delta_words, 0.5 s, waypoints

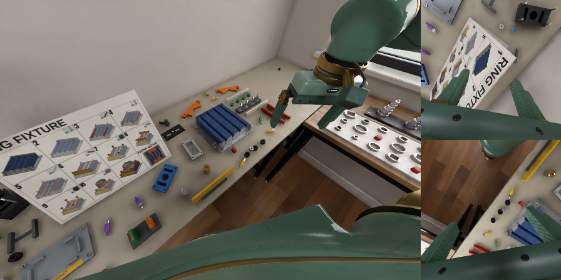R 221 253 247, 0 100 0, -100 0 4, 110. L -544 253 193, 0 100 0, -87 0 49, 68. Base. Camera 550, 0 80 61, 100 0 0

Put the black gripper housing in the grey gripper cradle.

R right 0 L left 94 down 46 near 41 cw 35 B500500500
